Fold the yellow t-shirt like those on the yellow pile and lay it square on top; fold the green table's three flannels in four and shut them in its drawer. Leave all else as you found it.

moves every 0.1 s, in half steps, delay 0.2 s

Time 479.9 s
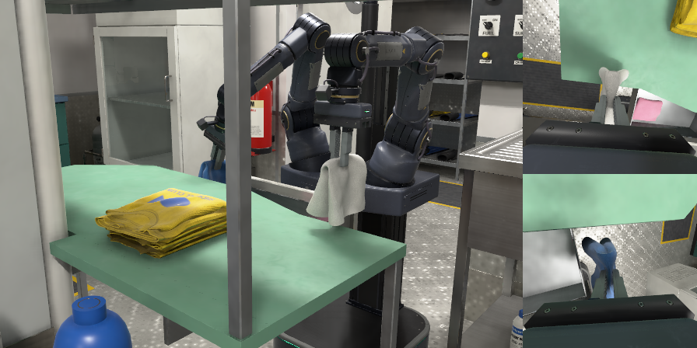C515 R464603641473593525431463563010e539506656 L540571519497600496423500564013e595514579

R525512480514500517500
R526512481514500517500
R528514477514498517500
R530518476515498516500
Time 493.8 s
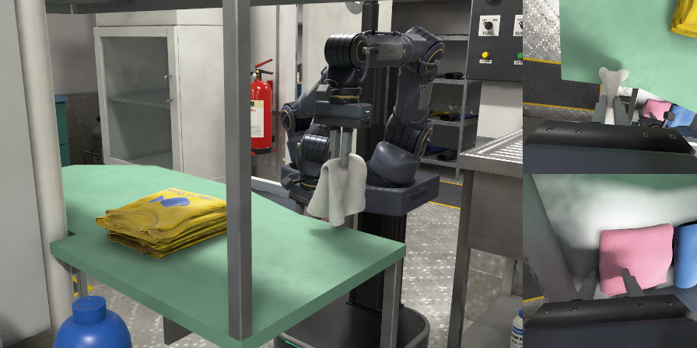C515 R529634584492599509433488573045e560531638 L540571519497600496423500564013e595514579

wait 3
R500500503
R500502503
R500504503
R500504503
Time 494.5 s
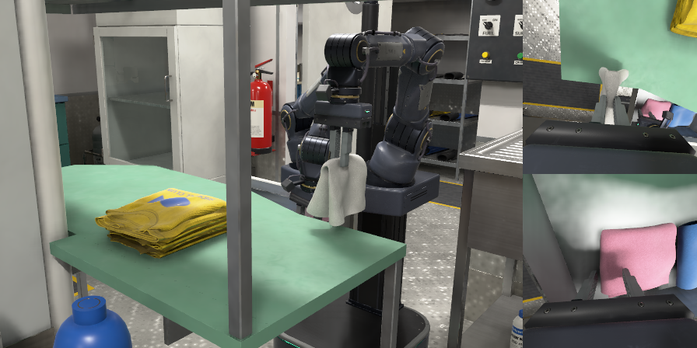C515 R529635584492599509433488573045e560531637 L540571519497600496423500564013e595514579

R500504503
R500504503
hold
R500502503
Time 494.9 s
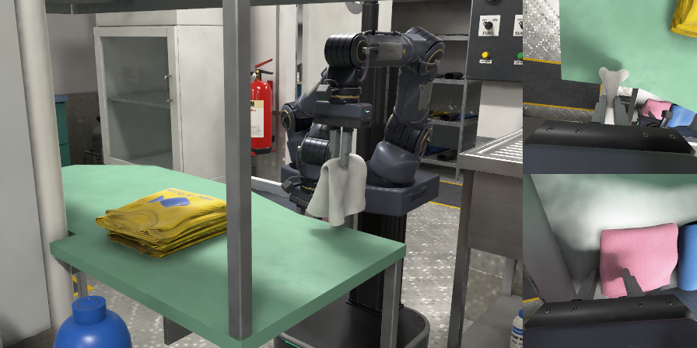C515 R529636584492599509433488573045e560532637 L540571519497600496423500564013e595514579

R500502503
hold
R500502503
R500504503500500500497
hold
R498502504
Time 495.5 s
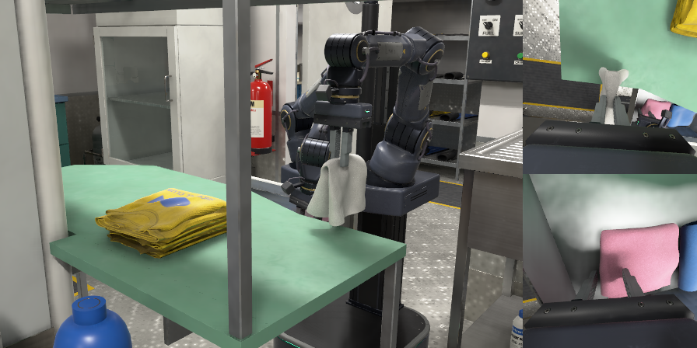C515 R529636584492599509433488573045e560532637 L540571519497600496423500564013e595514579

R498500504499500498495
R497502505499500498490
hold
R498502504500500500497
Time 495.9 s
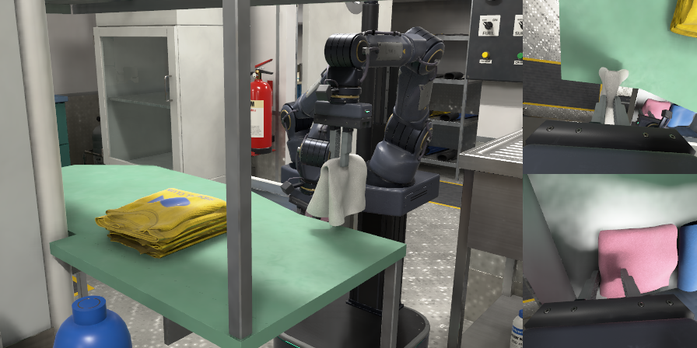C515 R529636584492599509433488573033e560532637 L540571519497600496423500564013e595514579

R497502505
R497502505499500498497
R496502508
R496504508498500501496
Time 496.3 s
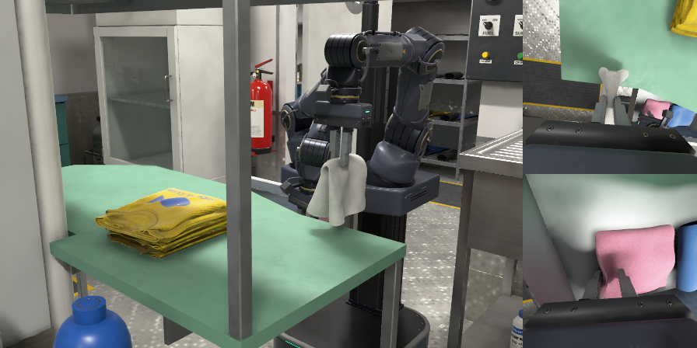C515 R528636585492599509433488573027e559531637 L540571519497600496423500564013e595514579

hold
R497502505500500500495
R495502507
R495504507499500498495
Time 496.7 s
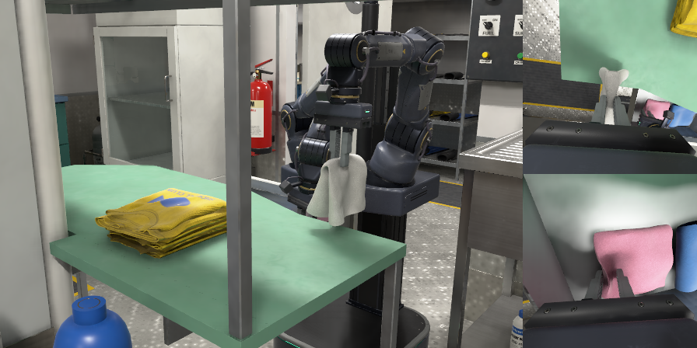C515 R528636585492599509433488573021e559531637 L540571519497600496423500564013e595514579

hold
R498502507500500500493
R496502508
R496502508500500500493
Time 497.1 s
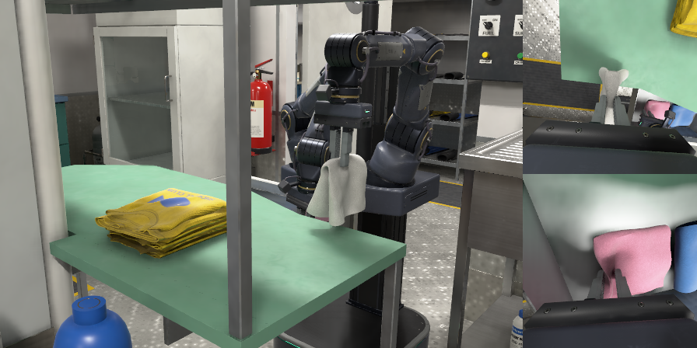C515 R527636586492599509433488573016e559530638 L540571519497600496423500564013e595514579

R495504507
R495504507500500500493
R495502507500500500493
R497504505500500500493
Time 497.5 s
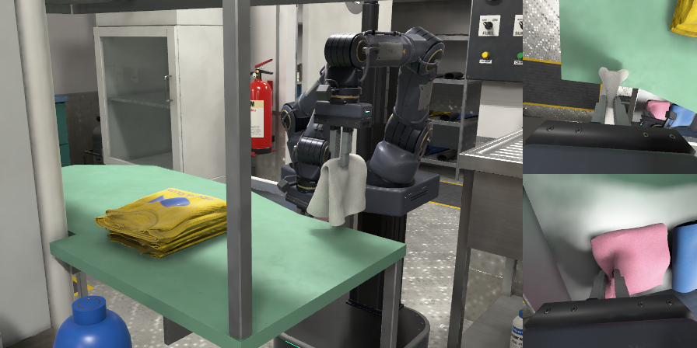C515 R527636587492599508433488573013e559530638 L540571519497600496423500564013e595514579

R498504504500500500494
R499504506500500500494
hold
R498504504
hold
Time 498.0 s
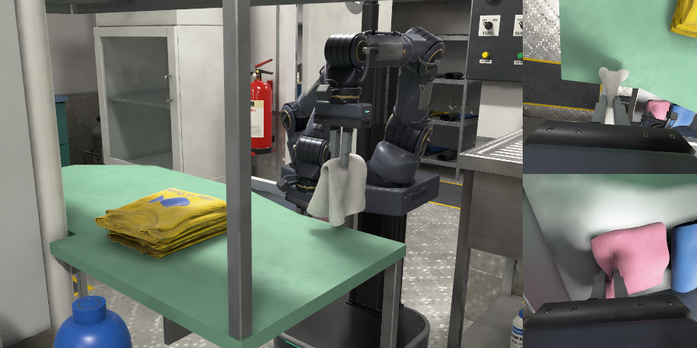C515 R526636587492599508433489573012e558529638 L540571519497600496423500564013e595514579

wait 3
R498496504
R498490504
R500482503
R501476502499498498500
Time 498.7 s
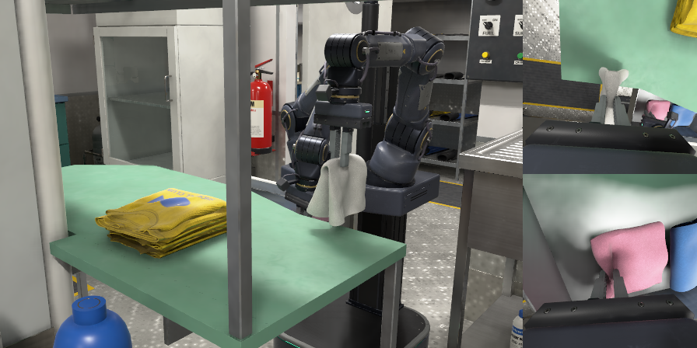C515 R526634587492599508433489573011e558529639 L540571519497600496423500564013e595514579

R501468502497498497500
R500462503497498497500
R498456501
R500452500497498497500
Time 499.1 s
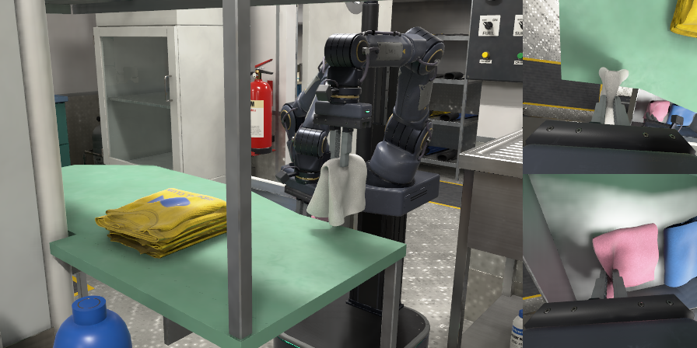C515 R526628587494600507431491572010e557524641 L540571519497600497423500564013e595514579

R503448497495496497500
R503450497493496495500
R505448496494496492500
R505450493492496491500e488476517
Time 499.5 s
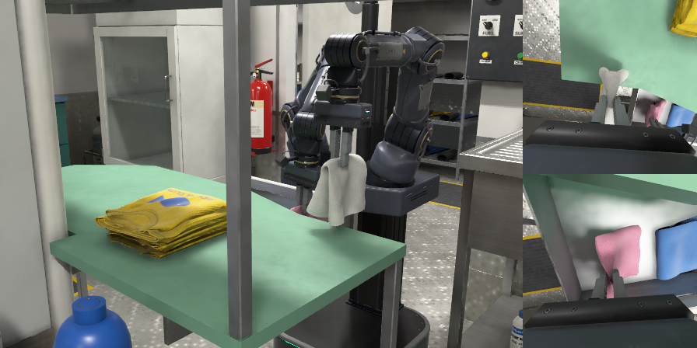C515 R527619586496600504430494571010e556520645 L540571519497600496423500564013e595514579

R507452489491494492500
R511454488491494492500
R519460482491496489500
R524466475490498488500
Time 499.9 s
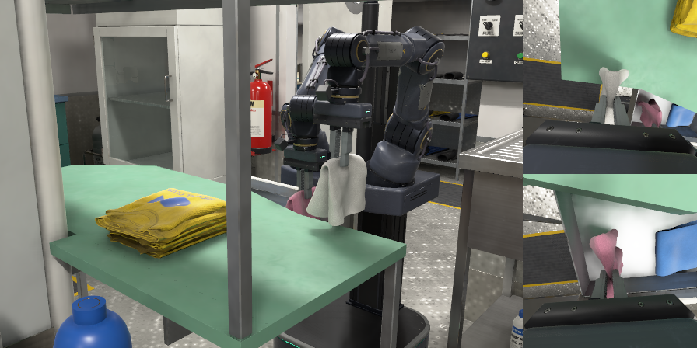C515 R528608584502600498427503569010e553514649 L540571519497600496423500564013e595514579

R530470470488500489500
R533474468487500487500
R535480467487498487500
R535484467489498486500
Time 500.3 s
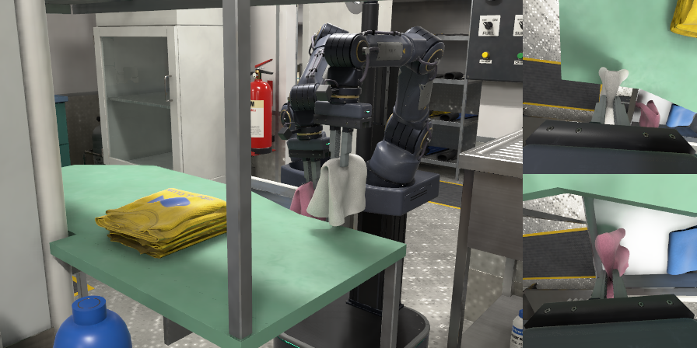C515 R535600577512599489427516567010e550511652 L540571519497600496423500564013e595514579

R538492467490500488500
R536500468490500490500
R536508468491500492500e507518484
R537510470492500491500
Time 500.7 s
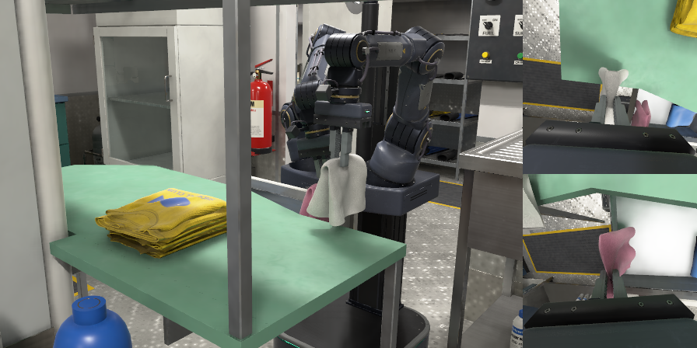C515 R542599569520596482429527565010e549512650 L540571519497600496423500564013e595514579

R533512474494500492500
R527510476492500493500
R523508481493500495500
R521506485496500495500
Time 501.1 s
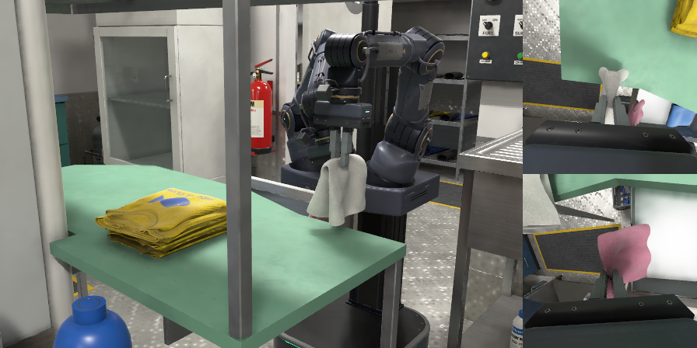C515 R549602562525594478430533563010e550515646 L540571519497600496423500564013e595514579

R517504489496500495500
R511502491
hold
R503500500499500498500
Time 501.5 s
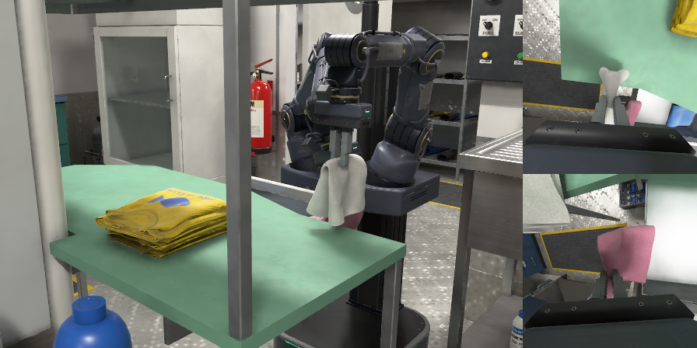C515 R553603559527593476431536563010e550517645 L540571519497600496423500564013e595514579

hold
hold
hold
hold
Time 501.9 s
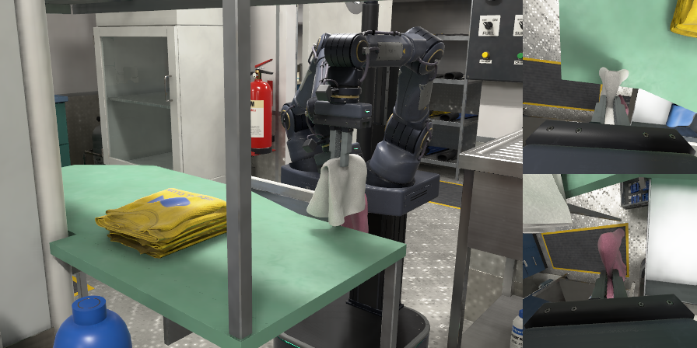C515 R554603559528593475431537563010e550518644 L540571519497600496423500564013e595514579

hold
hold
hold
hold
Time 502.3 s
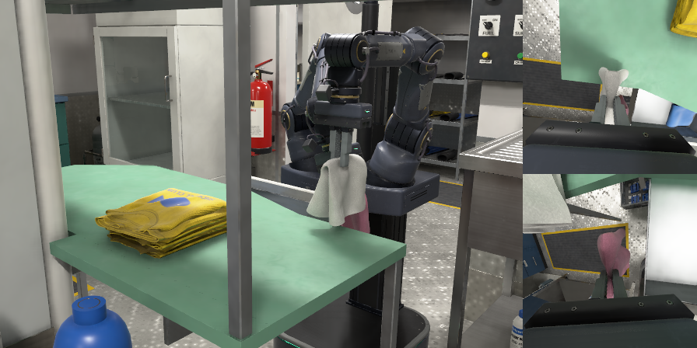C515 R554603559528593475431537563010e550518644 L540571519497600496423500564013e595514579

hold
hold
hold
hold
